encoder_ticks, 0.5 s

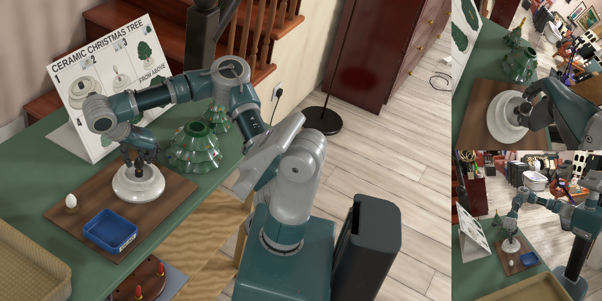R joints 118 55 -123 97 99 -116 172, 451 -355 96, 0 -1 -100, -73 -68 1, 37, tips 15 21 124, 24 72 126, 6 73 126, -10 40 66, -22 39 60. Torso joints 563. Camera 84 654 1075, 10 -75 -65, -97 -23 11
3387,2676,645,3150,3174,731,4009,37,15,21,124,24,72,126,6,73,126,-10,40,66,-22,39,60,563

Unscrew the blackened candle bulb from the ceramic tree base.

3390,2677,643,3155,3176,732,4009,21,15,28,124,24,62,125,6,64,125,-10,40,66,-22,39,60,563
